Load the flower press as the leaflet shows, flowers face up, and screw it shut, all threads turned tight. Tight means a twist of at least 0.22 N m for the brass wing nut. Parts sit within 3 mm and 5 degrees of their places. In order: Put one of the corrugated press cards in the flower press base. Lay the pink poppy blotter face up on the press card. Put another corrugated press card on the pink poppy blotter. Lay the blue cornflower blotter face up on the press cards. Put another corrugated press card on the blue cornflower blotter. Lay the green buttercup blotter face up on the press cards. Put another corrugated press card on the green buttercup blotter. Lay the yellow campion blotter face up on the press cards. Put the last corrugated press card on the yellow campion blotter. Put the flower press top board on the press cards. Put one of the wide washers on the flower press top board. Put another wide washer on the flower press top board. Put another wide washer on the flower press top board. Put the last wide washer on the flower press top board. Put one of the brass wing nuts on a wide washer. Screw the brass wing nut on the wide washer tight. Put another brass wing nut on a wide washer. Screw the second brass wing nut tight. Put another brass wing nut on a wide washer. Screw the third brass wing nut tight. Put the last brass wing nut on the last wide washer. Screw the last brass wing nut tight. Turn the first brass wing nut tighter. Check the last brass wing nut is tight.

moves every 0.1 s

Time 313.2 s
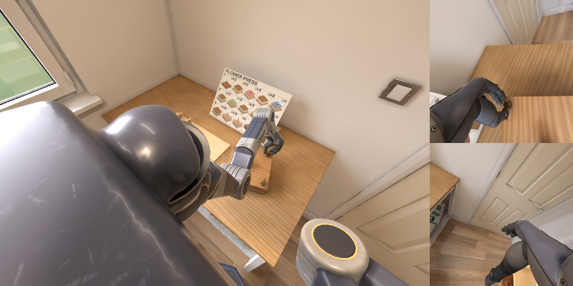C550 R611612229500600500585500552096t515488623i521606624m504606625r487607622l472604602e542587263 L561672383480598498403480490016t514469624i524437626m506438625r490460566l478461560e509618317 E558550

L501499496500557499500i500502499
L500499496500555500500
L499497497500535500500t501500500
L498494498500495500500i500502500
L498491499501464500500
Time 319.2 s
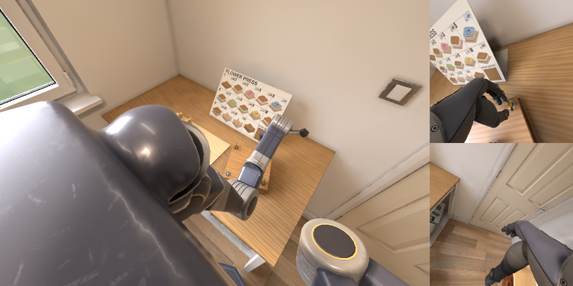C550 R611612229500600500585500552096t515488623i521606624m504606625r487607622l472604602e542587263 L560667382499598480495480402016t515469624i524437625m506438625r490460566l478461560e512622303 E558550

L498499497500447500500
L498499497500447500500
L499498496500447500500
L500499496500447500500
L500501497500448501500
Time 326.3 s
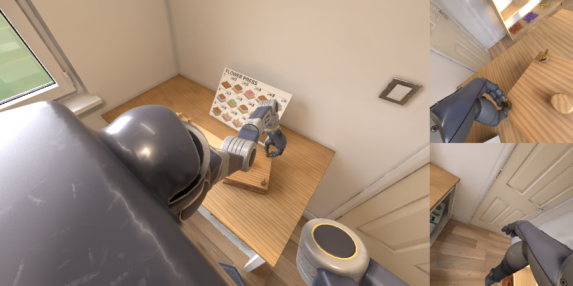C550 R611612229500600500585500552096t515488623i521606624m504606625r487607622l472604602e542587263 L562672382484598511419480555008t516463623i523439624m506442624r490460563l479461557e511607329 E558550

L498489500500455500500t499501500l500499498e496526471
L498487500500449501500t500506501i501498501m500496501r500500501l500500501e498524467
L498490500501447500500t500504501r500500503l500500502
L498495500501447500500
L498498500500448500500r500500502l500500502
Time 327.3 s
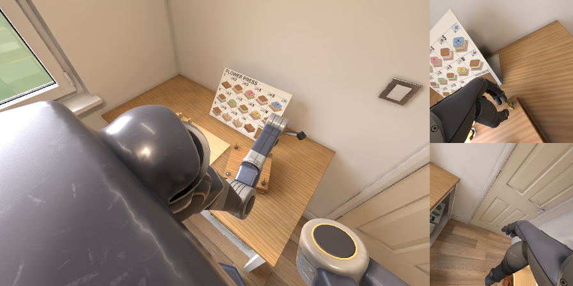C550 R611612229500600500585500552096t515488623i521606624m504606625r487607622l472604602e542587263 L560667382495598481474480405016t515469624i524438625m506438625r490460566l479461559e511623304 E558550

L498499497500448500500
L498499497500447500500
L499499497500447501500
L499499496500447501500
L499499496500447500500
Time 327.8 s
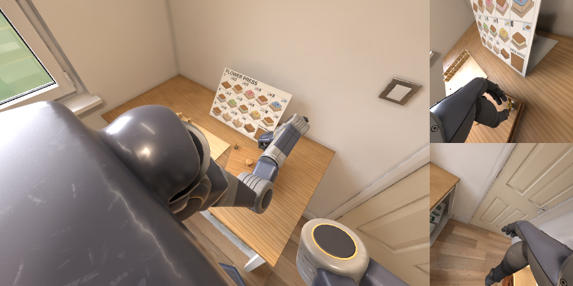C550 R611612229500600500585500552096t515488623i521606624m504606625r487607622l472604602e542587263 L560667381513598485566480427016t515469624i524438625m506438625r490460566l479461560e522614306 E558550

L500501497500447500500
L500505498501463500500
L499511498
L498512499500513500500
L498507501499538500500
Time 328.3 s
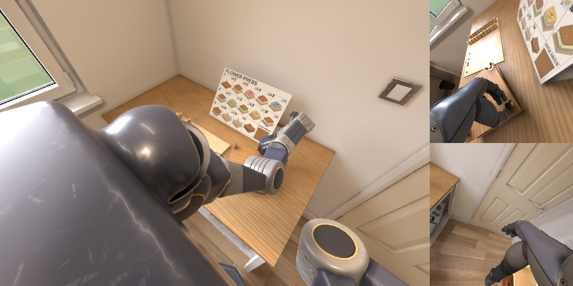C550 R611612229500600500585500552096t515488623i521606624m504606625r487607622l472604602e542587263 L560672381518598493591481462016t515469624i524438625m506438625r490460566l479461560e527607312 E558550

L499503501500550500500
L500500501500553500500e479526478
L500499501500554500500
L500500501500554499500
L500500501500552499500t498499500
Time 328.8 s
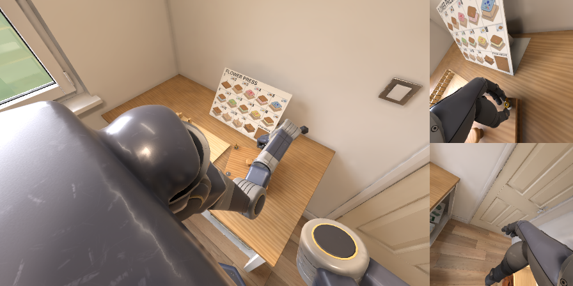C550 R611612229500600500585500552096t515488623i521606624m504606625r487607622l472604602e542587263 L560672382503598480518480404017t516469624i524436626m506438625r490460566l479461560e515620303 E558550

L501499501500550500500i500502500
L502499500500549500500
L502500500500549499500t498499500
L502500499500549499500t498499500
L502499498500550499500i499502499
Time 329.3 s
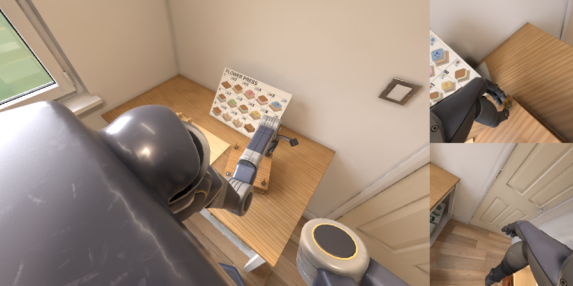C550 R611612229500600500585500552096t515488623i521606624m504606625r487607622l472604602e542587263 L560672383486598486432480429017t515469625i524437626m506438625r490460566l479461560e509623307 E558550

L501499498500551500500
L502499498500553500500i500502499
L501499497500554500500i500503499
L501499497500553499500
L500499496500553499500
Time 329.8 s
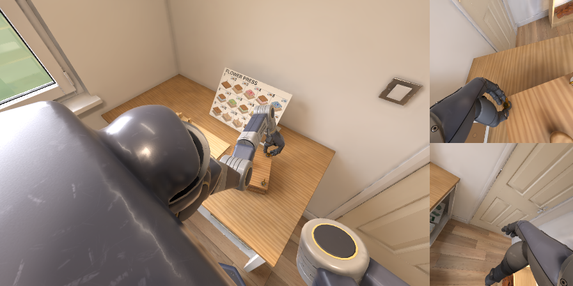C550 R611612229500600500585500552096t515488623i521606624m504606625r487607622l472604602e542587263 L561673383480598504404480519016t514469625i523438625m506438625r490460566l479461560e510614322 E558550

L500498496500553500500t500499500i500502500
L499498497500538500500
Lt501499499
L498499497500503500500
hold
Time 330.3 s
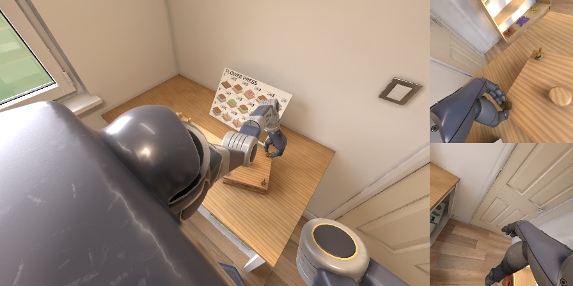C550 R611612229500600500585500552096t515488623i521606624m504606625r487607622l472604602e542587263 L562672382485598513427480566016t515468624i523438626m506438625r490460566l479461560e513603333 E558550

hold
hold
L499498499500497500500
L499496499500480500500t500501500i501502499
L499493500501462500500
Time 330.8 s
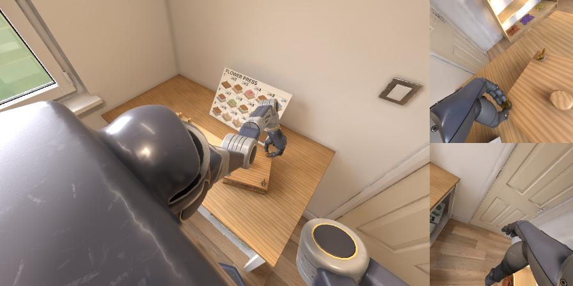C550 R611612229500600500585500552096t515488623i521606624m504606625r487607622l472604602e542587263 L562672382484598511420481556015t515468624i524439625m506438625r490460566l479461560e512606330 E558550

L499489500501453500500t500501501i500501500e496529468
L499487500500450500500i500499500e498524467
L498490500500448500500e497521469
L498495500500447500500i500498500
L498498500500448500500
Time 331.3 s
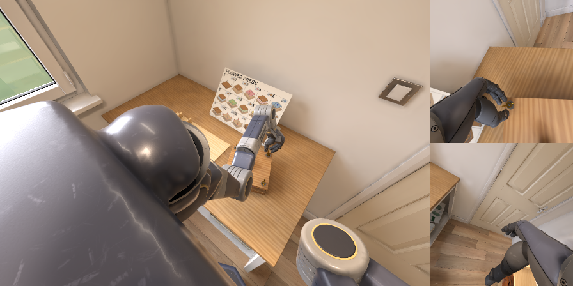C550 R611612229500600500585500552096t515488623i521606624m504606625r487607622l472604602e542587263 L561668383482598493408480466016t515469625i524439625m506438625r490460566l479461560e509620313 E558550

L497499500500449500500
L497498499500450500500
L498499498500450500500
L498499498501450500500
L498499497500450501500
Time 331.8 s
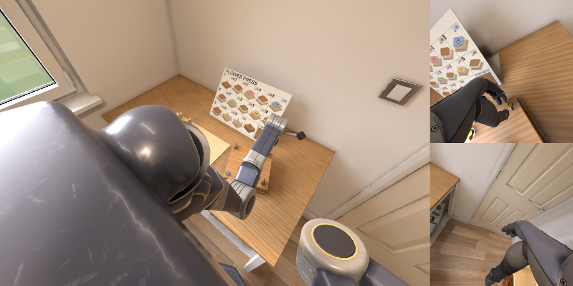C550 R611612229500600500585500552096t515488623i521606624m504606625r487607622l472604602e542587263 L560667382495598481475481405017t515469625i524438625m506438625r490460566l479461560e511623303 E558550

L498499497500449500500
L499499497500448500500
L499499496500447500500
L499499497500446501500
L499500497500447501500
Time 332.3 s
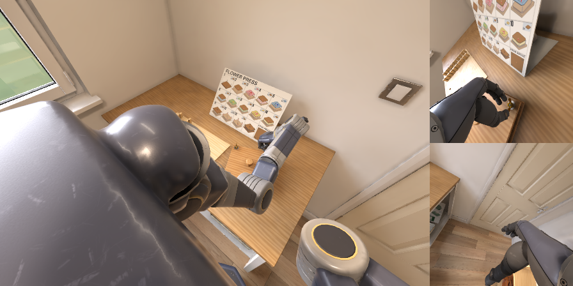C550 R611612229500600500585500552096t515488623i521606624m504606625r487607622l472604602e542587263 L560668381513598485566480428017t515469625i524438625m506438625r490460566l479461560e522614306 E558550

L500500497500448500500
L500505497500463500500
L499511498
L498512499500513500500
L498507501500538499500
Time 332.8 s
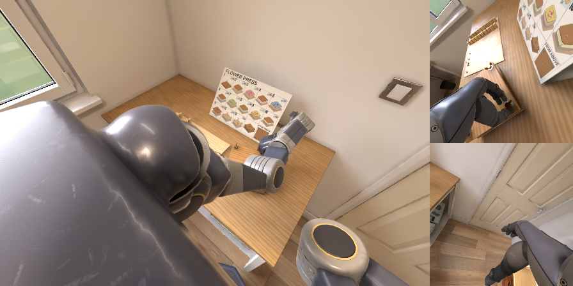C550 R611612229500600500585500552096t515488623i521606624m504606625r487607622l472604602e542587263 L560672381518598492591481462017t515469625i524438625m506438625r490460566l479461560e527606312 E558550

L499502501500550499500
L500499501501553500500e479526478
L500499501501554500500
L500500501500553500500t499499499
L501500501500552500500
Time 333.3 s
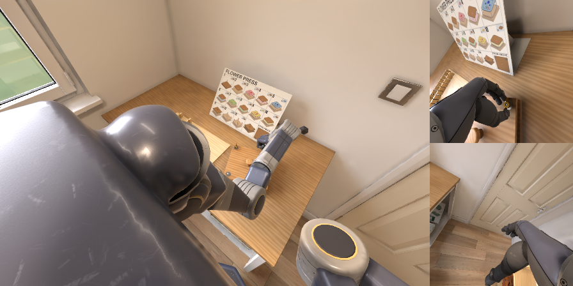C550 R611612229500600500585500552096t515488623i521606624m504606625r487607622l472604602e542587263 L560673382505598481527480406018t516470625i524437625m506438625r490460566l479461560e515620303 E558550

L501500501500551500500i500502500
L501499500500550500500
L502499499500549500500t499498500
L502500499500549500500i499502500
L502500498500550500500t499498500
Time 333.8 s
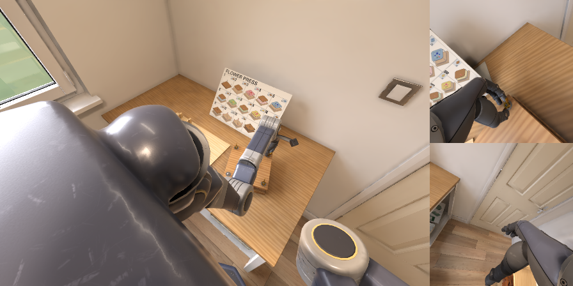C550 R611612229500600500585500552096t515488623i521606624m504606625r487607622l472604602e542587263 L560673383486598486432480429017t515469624i524437626m506438625r490460566l479461560e509622307 E558550

L502500497500551500500t499498500
L502499497500552500500i500502500
L501499497499553499500
L501499497500554499500
L500499496500553500500i500502499
